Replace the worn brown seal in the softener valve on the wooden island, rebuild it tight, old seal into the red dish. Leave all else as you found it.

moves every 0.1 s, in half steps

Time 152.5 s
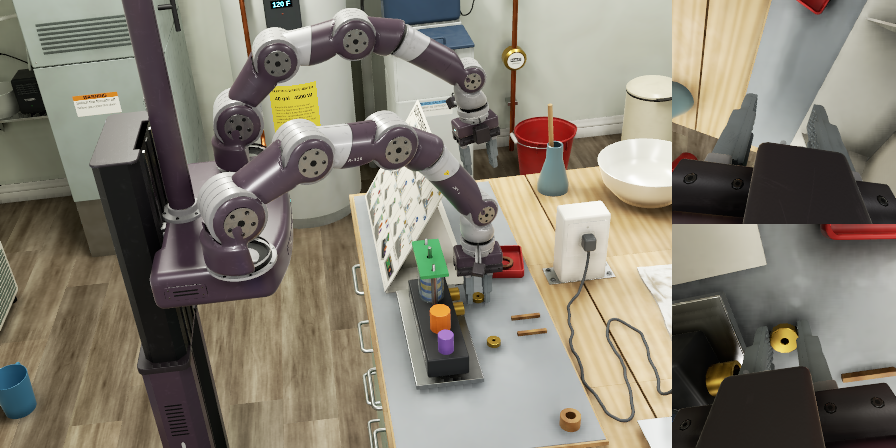C532 R545778600500600499600500505025e501669584 L557734664511599501403511478051e489644658

hold
R497490500
R497474500502500499492
R497446500
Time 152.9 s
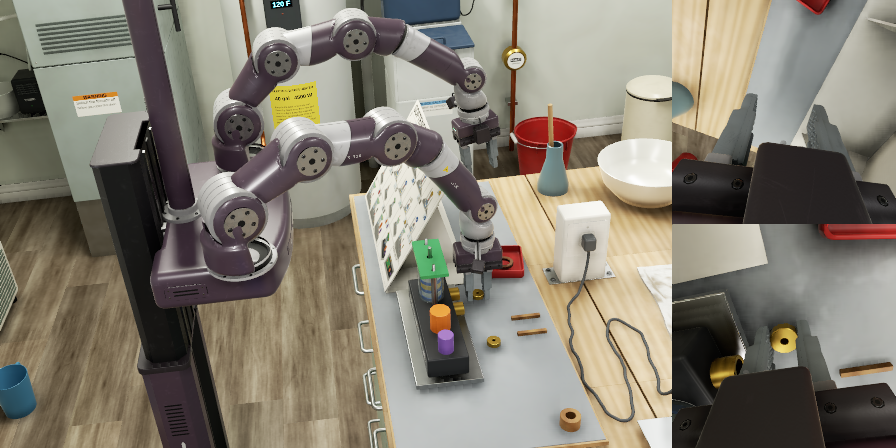C532 R545775600500600500600500505025e501667583 L557734664511599501403511478051e489644658

R498416497
R498394497
R496382498
R494376499
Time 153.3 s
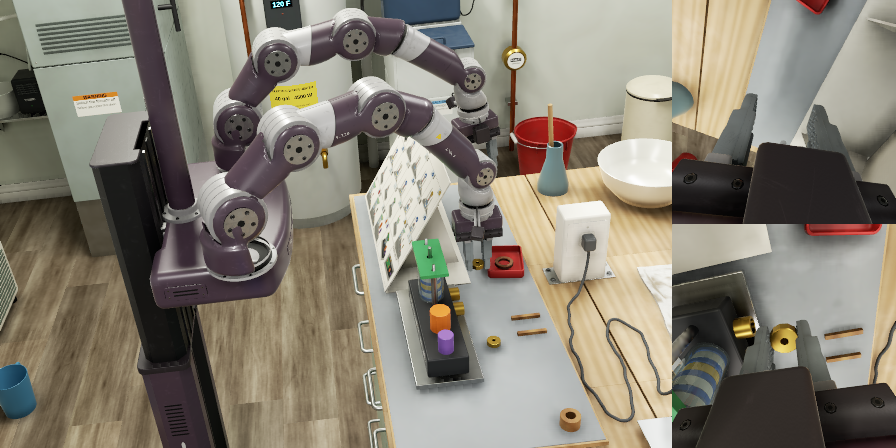C532 R545756599501600500600499505025e496651581 L557734664511599501403511478051e489644658

R492376499
R482392499500488503500
R466418499500468503500
R459444499498444501500
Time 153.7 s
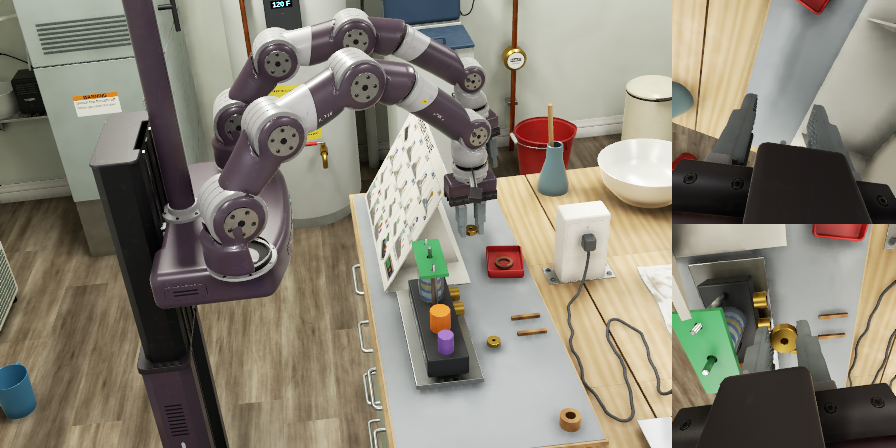C532 R541733600501600501598499520025e488636579 L557734664511599501403511478051e489645658

R456468499498422501500
R456486499498410501500
R456494499500406500500
R452498500500406500500
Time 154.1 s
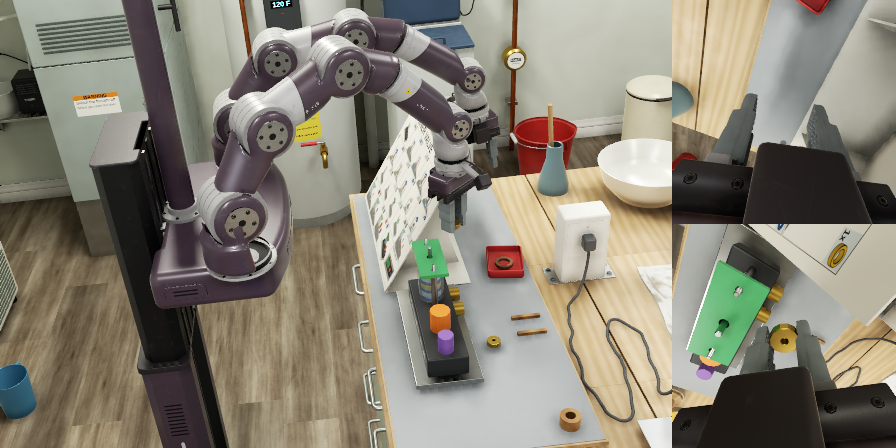C532 R532730600500600500565500576025e482630578 L557734664511599501403511478051e489645658

R446502499500406500500
R446504499500410500500
R448506498500414500500
R458504498500430500500
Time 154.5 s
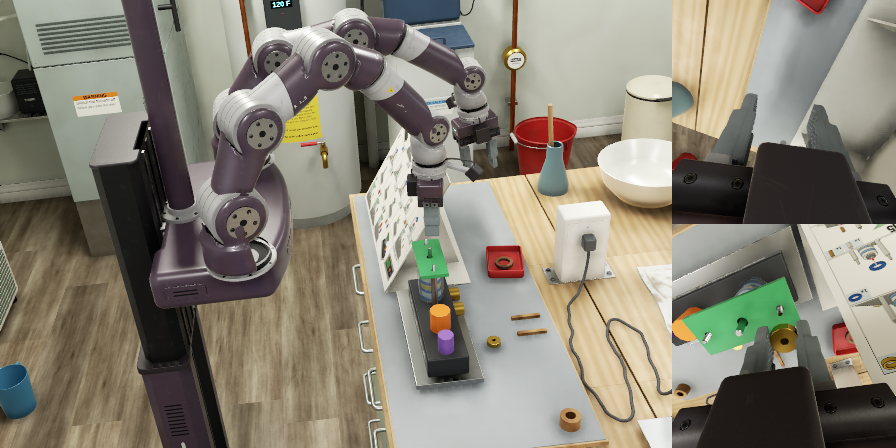C532 R522731600500600500514500599025e477626578 L557734664511599501403511478051e489645658

R470504498500452500500
R484500500500472500500
hold
R496498498
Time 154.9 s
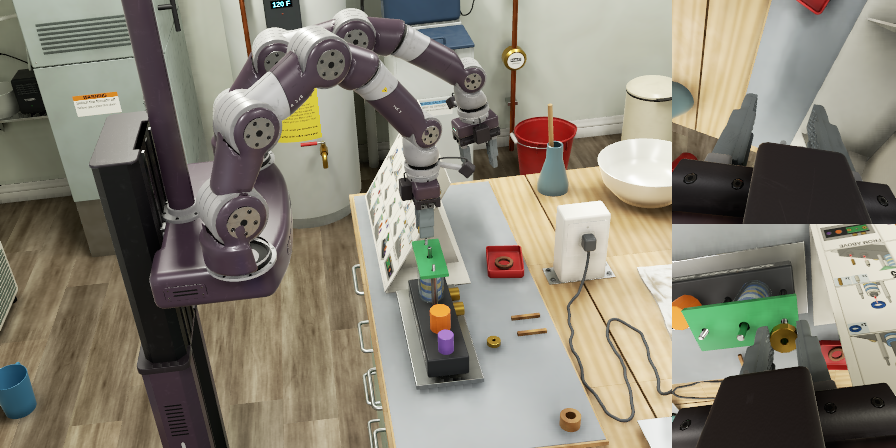C532 R519732600500600500490500599025e475625578 L557734664511599501403511478051e489645658

hold
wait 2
R500508500
R503516500
R503518500
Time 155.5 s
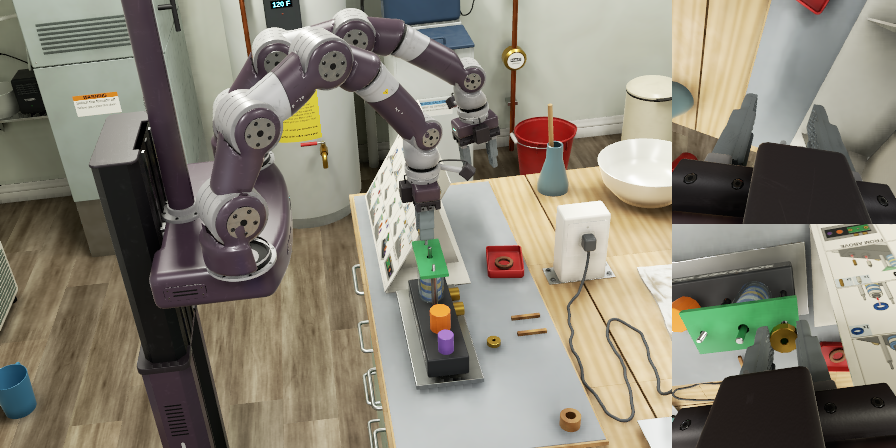C532 R519733600500600500490500599025e476626579 L557734664511599501403511478051e489645658

R500516500
R497514500
R496512498
R499508498
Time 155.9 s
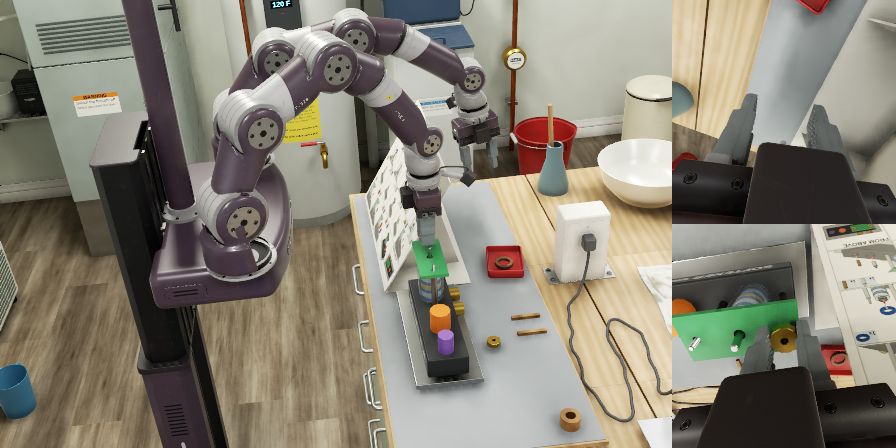C532 R519737600500600500490500599025e477628580 L557734664511599501403511478051e489645658

R499502498
hold
hold
R499500498500542500500
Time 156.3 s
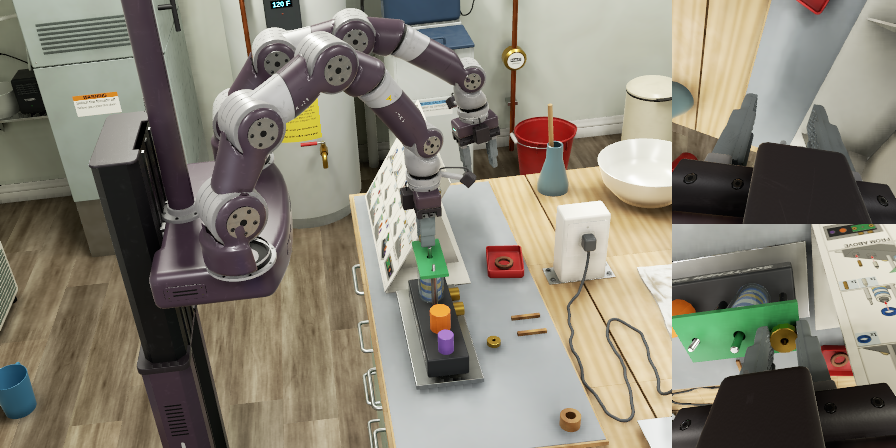C532 R519737600500600500490500599025e477628580 L557734664511599501403511478051e489645658

R499500498500586500500
R499500498500606500500
R497500500500608500500
R497500500500608500500
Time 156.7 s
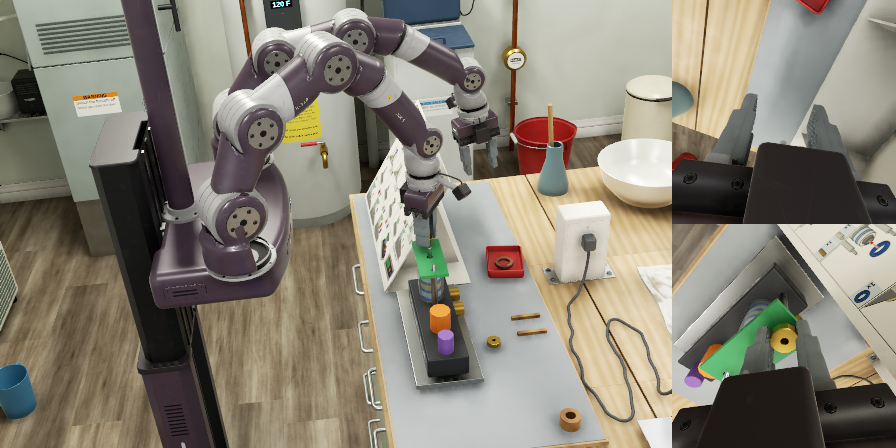C532 R519738600500600500547500588025e477628580 L557734664511599501403511478051e489645658

R497500500501608502500
R497500500501606502500
R497500500501606502500
R497500500501608502500
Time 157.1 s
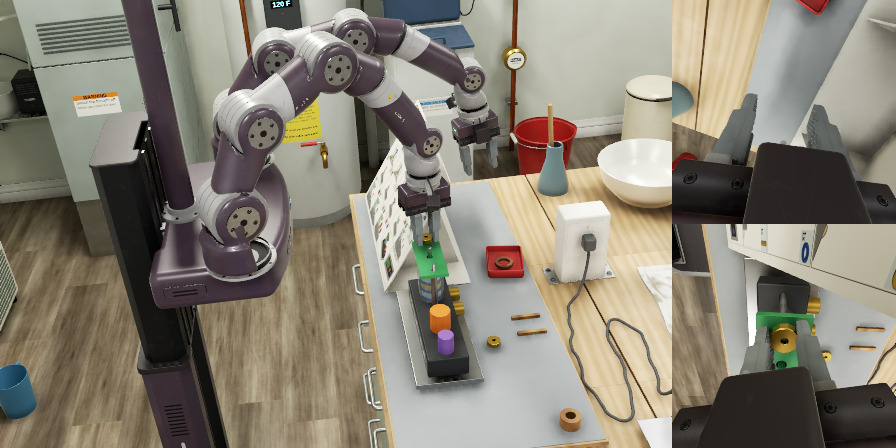C532 R519738600500600500598500520025e477628580 L557734664511599501403511478051e489645658

R499500498501608502500
R499500498501608502500
R499500498500606500500
R499500498502606499500
